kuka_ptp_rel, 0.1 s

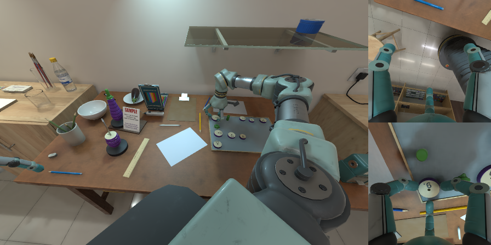R joints 84 78 -96 78 -116 92 61, 421 -596 20, 0 0 -100, -4 100 0, 48, tips 0 -32 133, 28 16 133, -28 16 134. L joints 108 41 -94 103 -114 115 -66, 480 199 211, 0 0 -100, 0 -100 0, 142, tips 0 82 147, 71 -41 147, -71 -41 147. Torso joints 258. Base. Head -41 43. Camera 87 -56 548, 55 -48 -69, -66 -75 0

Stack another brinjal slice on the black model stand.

R: PTP_REL {A1 -0.11, A2 0.32, A3 0.03, A4 0.45, A5 -0.03, A6 -0.12, A7 0.19}
R: GRIP(45.2)
